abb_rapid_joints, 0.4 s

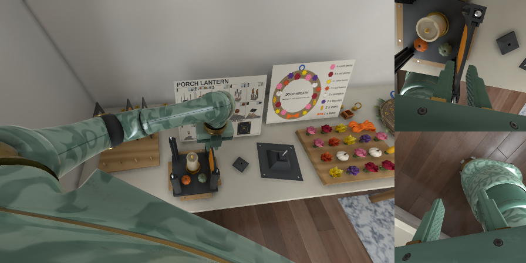R joints 53 78 -123 139 40 -69 22, 123 -313 159, 1 -1 -100, -99 12 -1, 48. L joints 41 24 -59 103 91 -128 -43, 389 101 223, 1 0 -100, 50 -87 1, 18. Torso joints 487. Base. Head 24 55. Camera 92 28 753, 52 23 -82, 40 -92 0
T_ROB_R: MoveAbsJ [53.2,78.1,-123.4,139.1,40.1,-69.4,21.7], vmax, fine, tool0;
T_ROB_R: g_MoveTo 48.2;
T_ROB_L: MoveAbsJ [41.4,23.5,-59.3,102.9,91.4,-127.8,-43.0], vmax, fine, tool0;
T_ROB_L: g_MoveTo 18.5;
Set_torso [486.9];
Set_base [0.0,0.0,0.0];
Set_head [23.6,55.3];

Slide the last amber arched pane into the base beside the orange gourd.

T_ROB_R: MoveAbsJ [53.2,78.2,-123.3,139.1,40.1,-69.4,21.7], vmax, fine, tool0;
T_ROB_L: MoveAbsJ [38.5,35.0,-51.8,105.8,94.3,-125.3,-53.2], vmax, fine, tool0;
T_ROB_L: g_MoveTo 24.5;
Set_base [-0.1,0.1,0.0];
Set_head [23.7,55.1];
